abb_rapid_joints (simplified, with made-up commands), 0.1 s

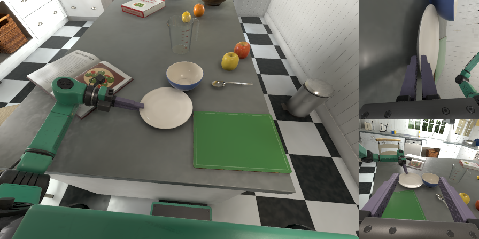R joints -5 62 40 90 -39 95 -65, 366 -310 297, 33 93 -13, 94 -33 7, 80. L joints 16 44 -7 77 -71 87 3, 460 179 24, 12 -90 -42, 6 -42 91, 7. Torso joints 741. Camera 124 6 451, 56 5 -82, 8 -100 0
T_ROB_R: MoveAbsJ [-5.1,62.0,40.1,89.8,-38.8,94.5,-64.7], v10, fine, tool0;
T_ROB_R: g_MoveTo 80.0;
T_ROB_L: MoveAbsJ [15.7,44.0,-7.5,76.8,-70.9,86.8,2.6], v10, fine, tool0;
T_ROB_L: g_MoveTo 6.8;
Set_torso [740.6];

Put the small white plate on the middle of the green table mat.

T_ROB_R: MoveAbsJ [-5.1,61.9,40.3,90.0,-38.9,94.6,-64.6], v10, fine, tool0;
T_ROB_L: MoveAbsJ [15.6,44.0,-7.4,76.9,-70.7,86.7,2.5], v20, fine, tool0;
T_ROB_L: g_MoveTo 0.0;
